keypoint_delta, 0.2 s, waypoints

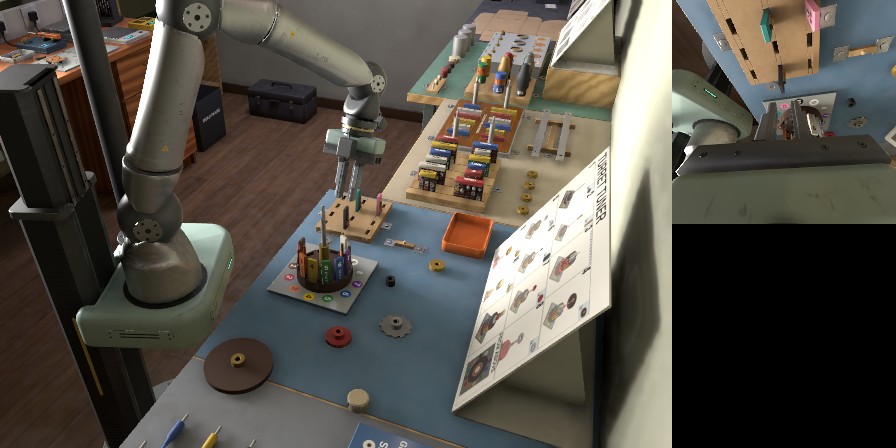R 15 602 984, -18 93 -33, 87 0 -49, 18. Base. Camera 703, 0 57 82, 100 1 0

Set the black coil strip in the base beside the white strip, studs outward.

R496509510507500493510500500 B500500500
